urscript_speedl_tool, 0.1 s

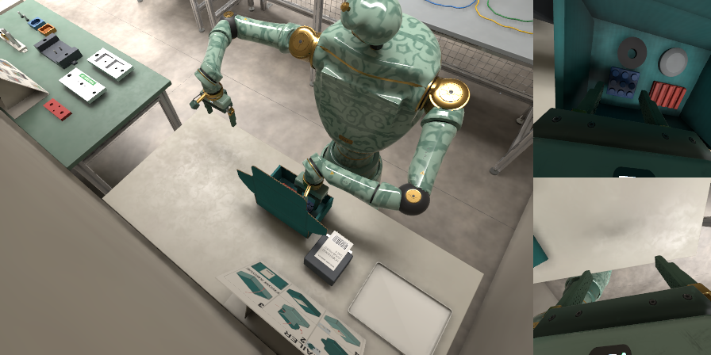R -246 938 805, 0 100 0, -81 0 59, 110. L 69 1073 497, -10 99 -11, -79 -1 62, 62. Base. Camera 1919, -7 87 49, 100 8 0

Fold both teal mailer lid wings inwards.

speedl(in_tool([0.000, 0.000, 0.000, 0.00, 0.00, 0.00]), a=5) # right
rq_move(0) # right
speedl(in_tool([0.029, -0.001, -0.209, 0.00, 0.00, 0.00]), a=5) # left
rq_move(111) # left
set_base([0.000, 0.000, 0.00])
